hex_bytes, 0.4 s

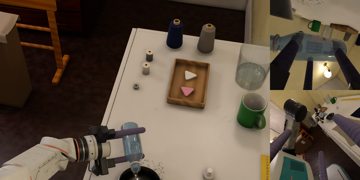R -327 697 40, 42 19 89, 91 -13 -40, 116. L 20 967 658, 92 21 33, -39 46 80, 76. Camera 1068, 1 75 66, 100 -1 0

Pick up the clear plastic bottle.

8008008008008008000007EE7EE7FF7F37FF83868F
